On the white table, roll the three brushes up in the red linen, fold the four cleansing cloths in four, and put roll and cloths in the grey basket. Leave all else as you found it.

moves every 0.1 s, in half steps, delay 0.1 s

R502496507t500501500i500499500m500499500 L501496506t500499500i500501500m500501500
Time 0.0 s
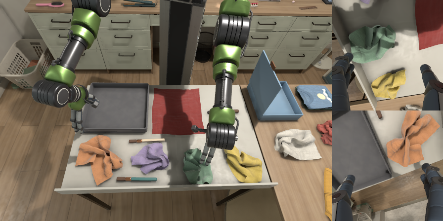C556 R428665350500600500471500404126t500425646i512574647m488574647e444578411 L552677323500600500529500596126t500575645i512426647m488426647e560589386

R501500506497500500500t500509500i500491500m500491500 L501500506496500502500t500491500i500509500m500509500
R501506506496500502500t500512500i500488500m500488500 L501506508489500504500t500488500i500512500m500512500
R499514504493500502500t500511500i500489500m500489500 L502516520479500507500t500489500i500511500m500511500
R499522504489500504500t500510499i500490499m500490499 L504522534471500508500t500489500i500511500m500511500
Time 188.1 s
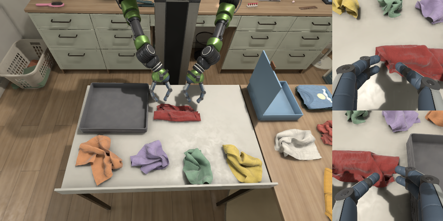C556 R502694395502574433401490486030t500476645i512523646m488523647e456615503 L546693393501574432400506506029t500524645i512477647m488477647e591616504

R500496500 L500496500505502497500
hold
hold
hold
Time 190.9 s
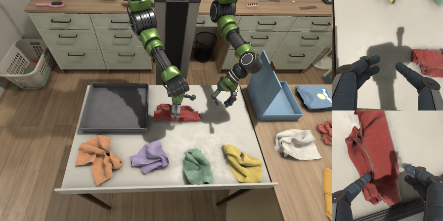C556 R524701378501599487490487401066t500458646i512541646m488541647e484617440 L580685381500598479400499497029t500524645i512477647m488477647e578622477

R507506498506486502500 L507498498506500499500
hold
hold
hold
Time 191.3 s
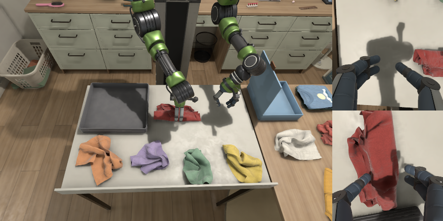C556 R525702378500600491498491400066t500458646i512541646m488541647e486615437 L581685381500598483400500497029t500524645i512477647m488477647e579623475

hold
hold
R500502500502502501500
R500508500503502500500
R500514500506502499500
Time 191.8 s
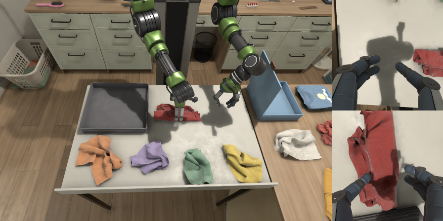C556 R525702378500600492498492400066t500458646i512541646m488541647e487615436 L581685381500598483400500497029t500524645i512477647m488477647e579623475

R497520500507500501500
R497522500507500501500
R497524500508500499500
R500522500508500499500
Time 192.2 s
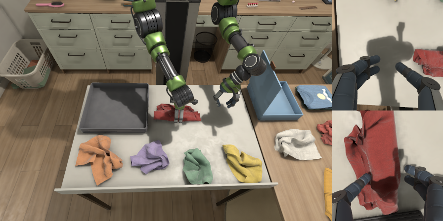C556 R525706377500600495498495400066t500458646i512541646m488541647e488613433 L581685381500598483400500497029t500524645i512477647m488477647e579623475

R500520500507500501500
R499514502506500499500
R499510502
R498506503503502500500
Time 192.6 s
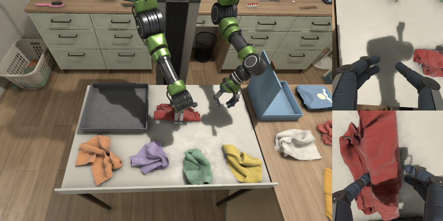C556 R525709377500600499497499400066t500458646i512541646m488541647e490610427 L581685381500598483400500497029t500524645i512477647m488477647e579623475

R499502502
hold
hold
L499498502
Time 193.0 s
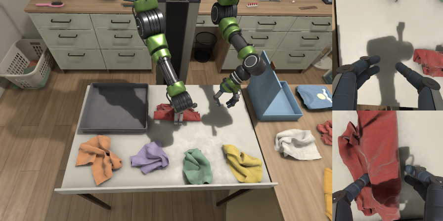C556 R525710377500600500497500400066t500458646i512541646m488541647e491609426 L581685381500598483400500497029t500524645i512477647m488477647e579623475

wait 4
R498498503
hold
hold
hold
Rt500504500i500496500m500496500
Rt500505500i500495500m500495500
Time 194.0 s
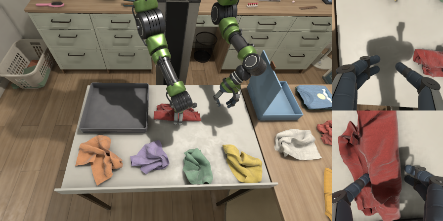C556 R525709377500600500497500400065t500458646i512540646m488540647e491609426 L581685381500598483400500497029t500524645i512477647m488477647e579623475

Rt500505500i500495500
Rt500505500i500495500m500495500
Rt500505500i500495500m500495500
Rt500505500i500495500m500495500
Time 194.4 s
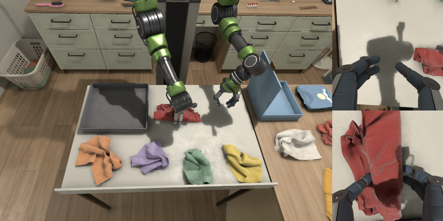C556 R525710377500600500497500400053t500464646i512534646m488534647e491610426 L581685381500598483400500497029t500524645i512477647m488477647e579623475

Rt500505500i500495500m500495500
Rt500505500m500494500
Rt500501500i500495500
hold
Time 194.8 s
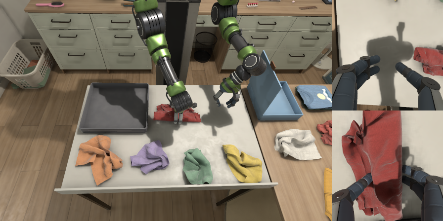C556 R525709377500600500497500400052t500464646i512534647m488533647e491609426 L581685381500598483400500497029t500524645i512477647m488477647e579623475

Rt500501499i500494499m500499499
Ri500494499
Ri500495500
Rt500501500i500495500
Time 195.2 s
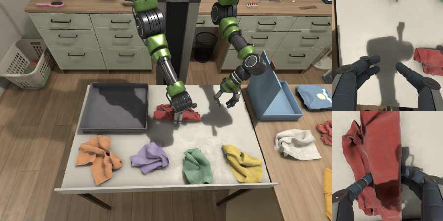C556 R525710377500600500497500400050t500463645i512530647m488531647e491609426 L581685381500598483400500497029t500524645i512477647m488477647e579623475

Rt500501500i500495500
Ri500494500
Rt500501500
Ri500493499
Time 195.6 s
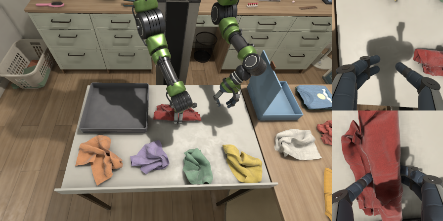C556 R525709377500600500497500400051t500462646i512528647m488532646e491609426 L581685381500598483400500497029t500524645i512477647m488477647e579623475

Rt500501500i500493499
Rt500501500i500493499
Rt500501500i500493499
Rt500501500i500493499
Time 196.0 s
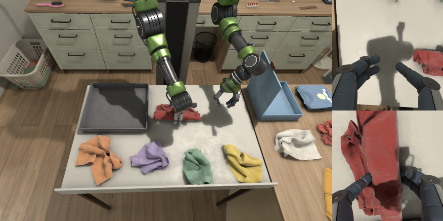C556 R525709377500600500497500400051t500461646i512525647m488532646e491609426 L581685381500598483400500497029t500524645i512477647m488477647e579623475

Ri500493499
Rt500501500i500493499
Rt500500499i500493499
Ri500493499
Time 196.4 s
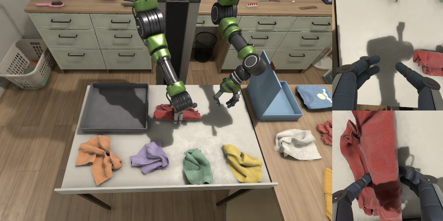C556 R525709377500600500497500400050t500460646i512521647m488532646e491609426 L581685381500598483400500497029t500524645i512477647m488477647e579623475

Ri500493499
Rt500500501
Rt500500501i500494500
hold
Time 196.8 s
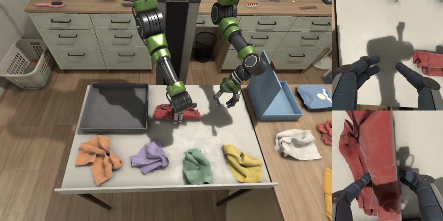C556 R525709377500600500497500400048t500458646i512516647m488532646e491609426 L581685381500598483400500497029t500524645i512477647m488477647e579623475

Ri500495500
Rt500500499i500494499
Ri500493499
Ri500493499
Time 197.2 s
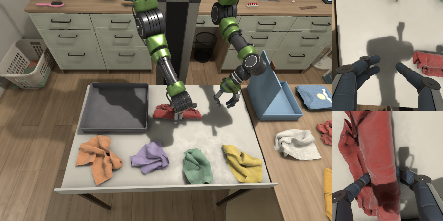C556 R525709377500600500497500400047t500458645i512512647m488532646e491609426 L581685381500598483400500497029t500524645i512477647m488477647e579623475

hold
Ri500494499
Ri500495500
Ri500495500
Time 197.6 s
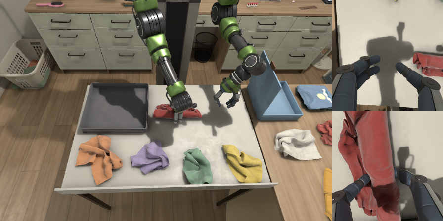C556 R525710377500600500497500400045t500457645i512507647m488532646e491609426 L581685381500598483400500497029t500524645i512477647m488477647e579623475

Ri500495500
Rt500503501i500498499m500498500
Rt500507500i500496498m500495500
Rt500510500i500494497m500493499
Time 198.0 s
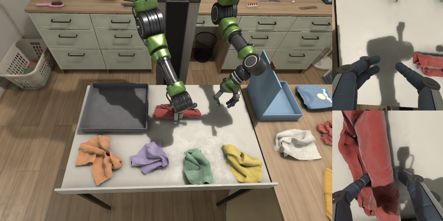C556 R525709377500600500497500400042t500458645i512503647m488531646e491609426 L581685381500598483400500497029t500524645i512477647m488477647e579623475

Rt500510499i500494497m500493499
Rt500509499i500493498m500493499
Rt500508499i500494498m500494499
Rm500495499
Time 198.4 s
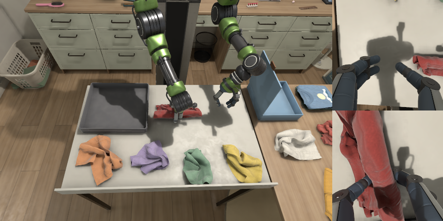C556 R525709377500600500497500400027t500467645i512500646m488522645e491609426 L581685381500598483400500497029t500524645i512477647m488477647e579623475

R498500503t500508499m500496500
R498500503m500497500
hold
Rt500499501i500501501m500498502
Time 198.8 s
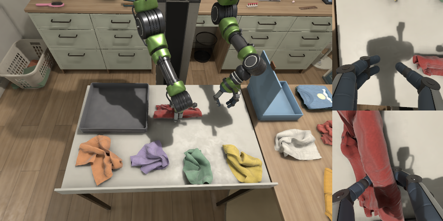C556 R525709377500600500497500400025t500468645i512500646m488519645e491610426 L581685381500598483400500497029t500524645i512477647m488477647e579623475

hold
Rm500497501
Rm500495500
Rm500494500
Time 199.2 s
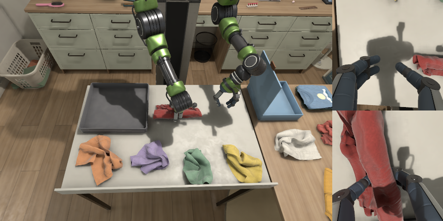C556 R525710378500600500497500400026t500466646i512501647m488517647e491610426 L581685381500598483400500497029t500524645i512477647m488477647e579623475

Rm500495500
Rm500494500
Rm500494500
Rm500494500
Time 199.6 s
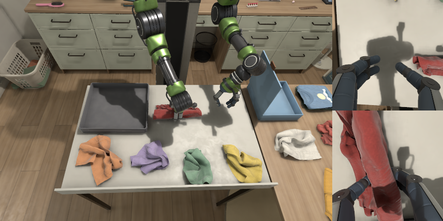C556 R525709378500600500497500400022t500466646i512501647m488509647e491610426 L581685381500598483400500497029t500524645i512477647m488477647e579623475

Rm500494500
Rm500494500
Rm500494499
Rt500505499i500496498m500497498
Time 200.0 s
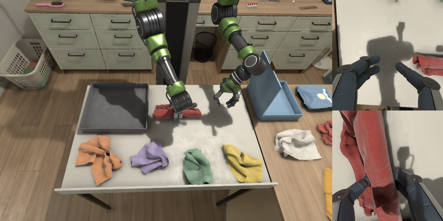C556 R525709378500600500497500400019t500466646i512501647m488503647e491610426 L581685381500598483400500497029t500524645i512477647m488477647e579623475

Rt500509498i500494497m500496497
Rt500511498i500492497m500495497
Rt500510498
hold
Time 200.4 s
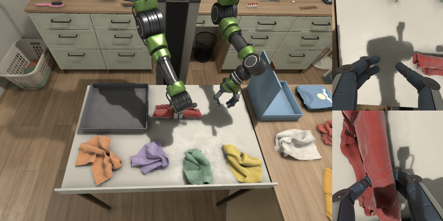C556 R525709378500600500497500400016t500468645i512501647m488503646e491610426 L581685381500598483400500497029t500524645i512477647m488477647e579623475

Ri500492496
hold
hold
hold
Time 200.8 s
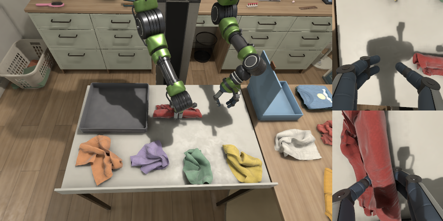C556 R525709377500600500497500400016t500468645i512501647m488503646e491610426 L581685381500598483400500497029t500524645i512477647m488477647e579623475

Rt500504501
Rt500503501
Rt500503501
Rt500504501
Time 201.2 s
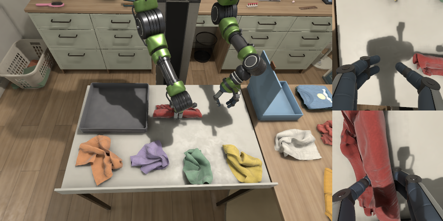C556 R525709378500600500497500400017t500466647i512499646m488501646e491610426 L581685381500598483400500497029t500524645i512477647m488477647e579623475

hold
hold
Rt500506500
Rt500507500
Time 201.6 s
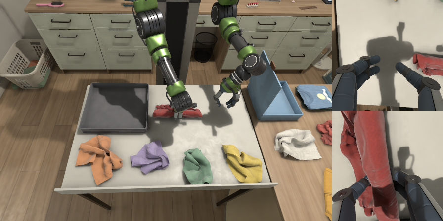C556 R525709378500600500497500400017t500466648i512499646m488500645e491610426 L581685381500598483400500497029t500524645i512477647m488477647e579623475

hold
hold
Rt500508499
hold
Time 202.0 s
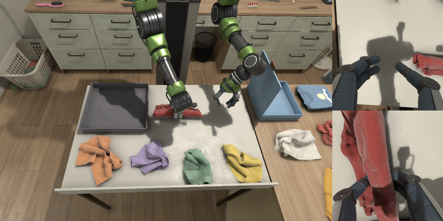C556 R525709378500600500497500400016t500466648i512499646m488500645e491610426 L581685381500598483400500497029t500524645i512477647m488477647e579623475

hold
hold
R499498504
R499496504
R498496506
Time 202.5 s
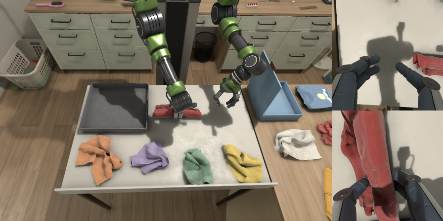C556 R525709378500600500497500400017t500466648i512499646m488501645e491610426 L581685381500598483400500497029t500524645i512477647m488477647e579623475

R498494506
hold
R499496504
hold
